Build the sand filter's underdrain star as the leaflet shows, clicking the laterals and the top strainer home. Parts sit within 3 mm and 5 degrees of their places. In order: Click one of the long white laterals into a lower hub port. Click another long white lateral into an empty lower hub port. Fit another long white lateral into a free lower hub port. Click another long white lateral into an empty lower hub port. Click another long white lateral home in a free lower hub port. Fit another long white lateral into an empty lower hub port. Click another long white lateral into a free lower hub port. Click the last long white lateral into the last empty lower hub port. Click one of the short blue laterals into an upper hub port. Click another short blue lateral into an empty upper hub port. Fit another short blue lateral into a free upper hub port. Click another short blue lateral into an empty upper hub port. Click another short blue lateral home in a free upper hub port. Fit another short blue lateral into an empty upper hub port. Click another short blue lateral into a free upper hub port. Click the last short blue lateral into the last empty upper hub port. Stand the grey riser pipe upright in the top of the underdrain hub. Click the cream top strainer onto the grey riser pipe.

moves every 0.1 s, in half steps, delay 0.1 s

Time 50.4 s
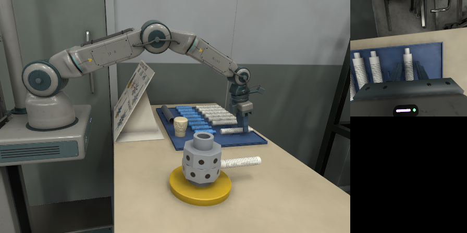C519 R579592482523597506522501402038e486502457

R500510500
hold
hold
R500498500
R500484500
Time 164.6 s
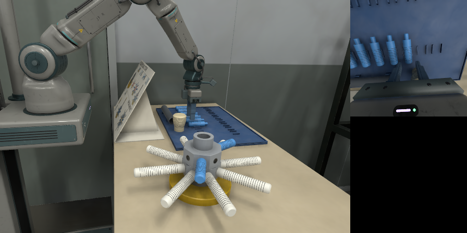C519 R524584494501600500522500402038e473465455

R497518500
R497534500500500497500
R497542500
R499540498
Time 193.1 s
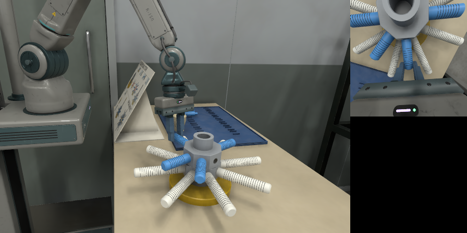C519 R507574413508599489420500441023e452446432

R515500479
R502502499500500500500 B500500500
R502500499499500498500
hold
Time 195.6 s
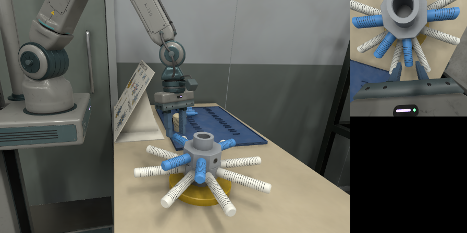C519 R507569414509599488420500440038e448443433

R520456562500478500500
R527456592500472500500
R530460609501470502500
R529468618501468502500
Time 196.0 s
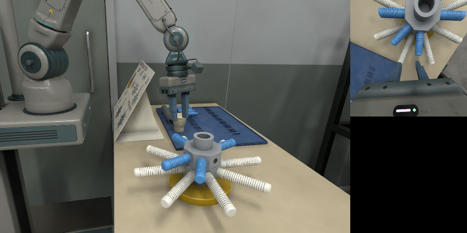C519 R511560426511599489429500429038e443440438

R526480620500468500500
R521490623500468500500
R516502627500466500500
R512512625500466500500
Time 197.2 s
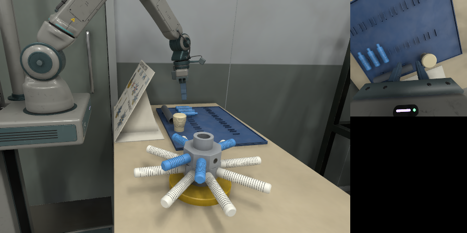C519 R516566506514599499495499400038e456451465

R498546596501470502500
R500546574502474499500
R498542548502482499500
R499538526500488500500
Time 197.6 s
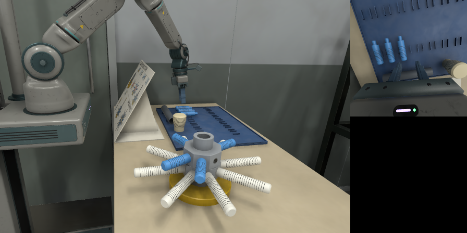C519 R516576526513599502517500401038e463461476

R500532510
R500522503
R499512498
hold
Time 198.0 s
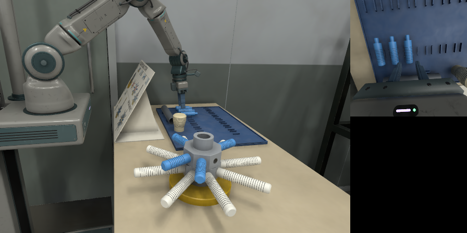C519 R515583530513599503522500402038e465466480

hold
hold
hold
hold
R502516499502500499500
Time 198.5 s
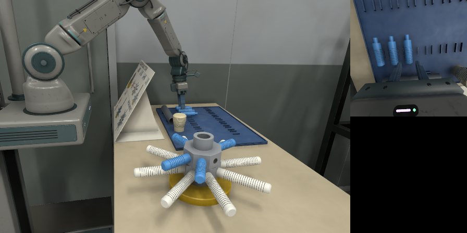C519 R515584530513599503522500402038e466466480

R500534497
R500542497
R500538500
R500528500
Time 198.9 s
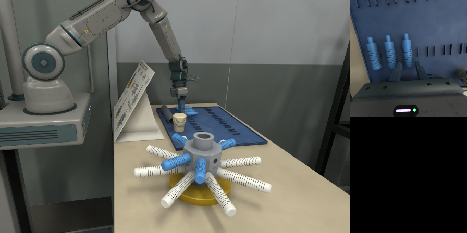C519 R516590530514599503522500402038e467469481

R499520498500500500463
R500510500
hold
hold
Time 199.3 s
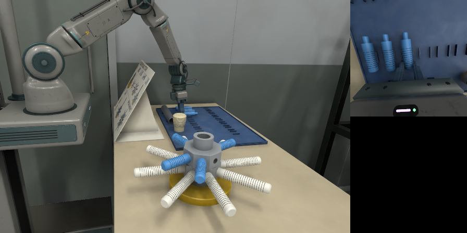C519 R516594530514599503522500402023e469471483

R500498500
R500482500
R500462497
R501446482500502500500e488466469
R506440464500506500500e485458459
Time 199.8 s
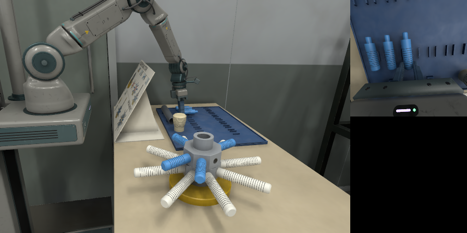C519 R516590529514599503522500402023e467469482

R510430439500510500500e478448447
R510422419500510500500e473442436
R508422405500512500500e465442429
R506426399500512500500
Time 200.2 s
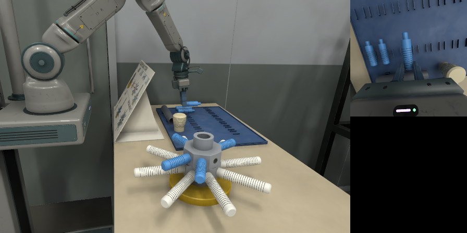C519 R517576517514599502516500401023e463458470

R499434397500512500500
R494440393500510500500
R487448388500510500500
R481456385500512503500
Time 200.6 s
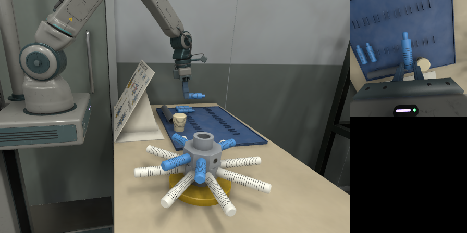C519 R518561495515599502508500400023e454447456

R471464385500512503500
R465472384500510500500
R459478384500510500500
R455484384500510500500
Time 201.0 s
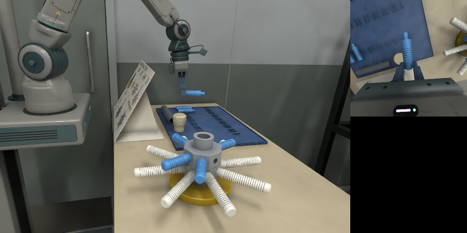C519 R513553470514599501500501400023e442439445

R453490385498508501500
R450496388498508501500
R449504389500510500500
R447512387500508500500
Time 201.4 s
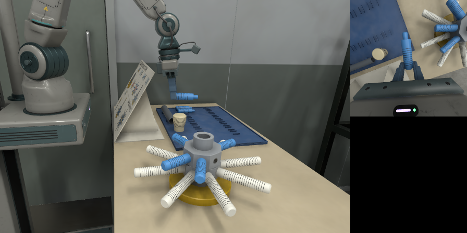C519 R503551445514599499493500400023e430434438

R450522388500506500500
R453532391498506501500
R456546396498506501500
R461556400500504500500
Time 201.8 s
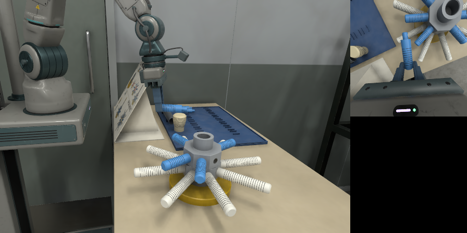C519 R493556421514599499488501401023e426434432

R470562408
R479562421499502498500
R495552442e530528443
R506540461e527526456
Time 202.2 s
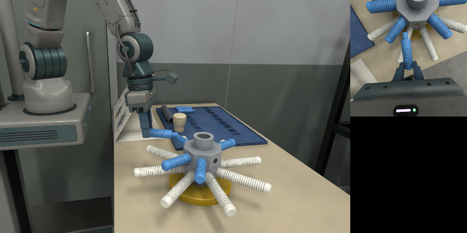C519 R487568401514599499486501401023e432438419

R513524478
R516510488
R512502496
hold
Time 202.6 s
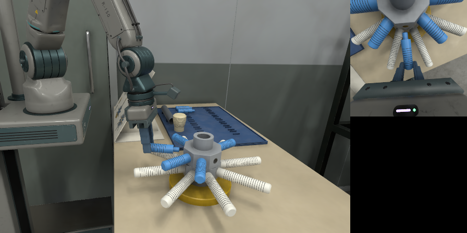C519 R489574395514599498486500401023e436443413

R503500500
hold
hold
hold
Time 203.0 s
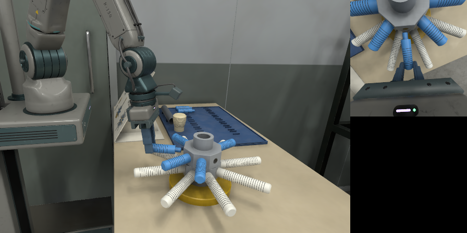C519 R490574395515599498486500401023e437443413

hold
R500500500501502502500
R504500499501504502500
R506500498500504500500
R509500499
R510498497
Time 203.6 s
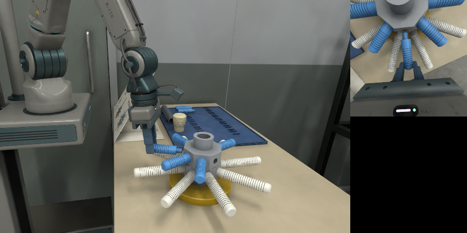C519 R491574395514599498483501401023e437443413

R512498496
R512500496
R512500499
R512500499
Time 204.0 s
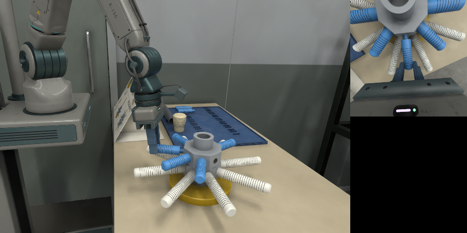C519 R494574394514599498483501401023e439444413

R512500499
R512500499
R510500497
R512500499
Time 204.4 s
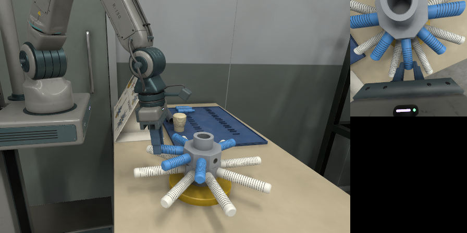C519 R496574394514599498483500401023e440445413

R516500498
R522500496
R525500494499500498500
R503502500500500500500
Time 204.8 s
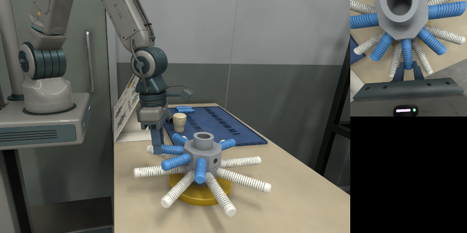C519 R496574394512599499484501401023e441445412

R502500499498500497500
hold
R504500499
hold
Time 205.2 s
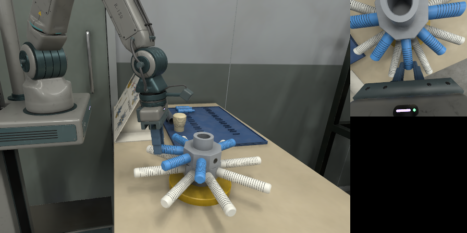C519 R496574394513599498484500401023e441445413

hold
R501500502
R497500502500500497500
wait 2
R497500502500502500515
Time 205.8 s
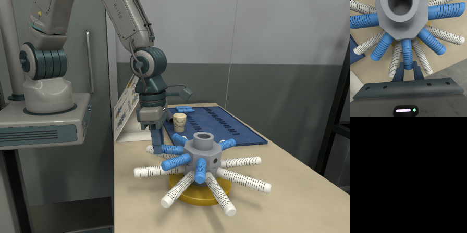C519 R496574394513599498484500401023e440445413

hold
R497500500
hold
R499496498
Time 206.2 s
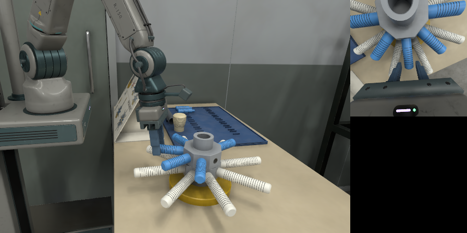C519 R496574394513599497483500401038e440445413

R500478500
R501462504
R502458513500498500500
R506462528501496502500
